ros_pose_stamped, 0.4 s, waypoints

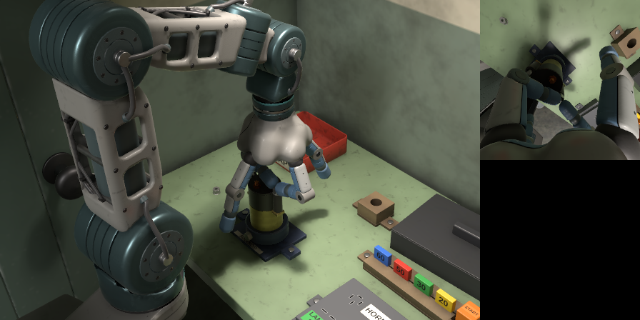R 479 98 103, 0 1 -100, 0 -100 -1, 4, tips 0 -11 127, 99 0 156, 0 11 127, -97 0 156. Camera -18 -542 767, 45 67 -59, 80 -60 -7
pose: {position: {x: 0.4794, y: 0.0977, z: 0.1034}, orientation: {x: -1.000, y: 0.002, z: 0.002, w: 0.004}}
gripper: {position: 0.0038}
thumb: {thumb_x: 0.0000, thumb_y: -0.0114, thumb_z: 0.1270}
index: {index_x: 0.0988, index_y: 0.0000, index_z: 0.1555}
middle: {middle_x: 0.0000, middle_y: 0.0114, middle_z: 0.1269}
ring: {ring_x: -0.0974, ring_y: 0.0000, ring_z: 0.1556}

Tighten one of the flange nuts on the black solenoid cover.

pose: {position: {x: 0.4794, y: 0.0978, z: 0.1033}, orientation: {x: -1.000, y: 0.002, z: 0.002, w: 0.004}}
gripper: {position: 0.0232}
thumb: {thumb_x: 0.0000, thumb_y: -0.0216, thumb_z: 0.1268}
index: {index_x: 0.1093, index_y: 0.0000, index_z: 0.1496}
middle: {middle_x: 0.0000, middle_y: 0.0217, middle_z: 0.1268}
ring: {ring_x: -0.1084, ring_y: 0.0000, ring_z: 0.1496}
